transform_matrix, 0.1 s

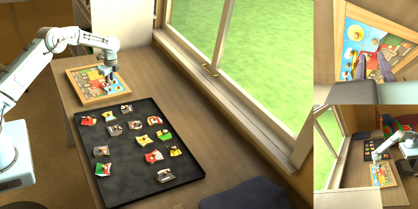R 627 353 843, 0 0 -100, -81 -58 0, 25. Base. Camera 254 -912 1689, 37 70 -61, 91 -41 7
matrix: 0.584 -0.812 -0.001 0.627 -0.812 -0.584 0.004 0.353 -0.004 -0.002 -1.000 0.843; gripper: 0.025
base: 0.000 0.000 0.000

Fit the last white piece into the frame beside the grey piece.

matrix: 0.632 -0.775 -0.001 0.646 -0.775 -0.632 0.004 0.307 -0.004 -0.002 -1.000 0.848
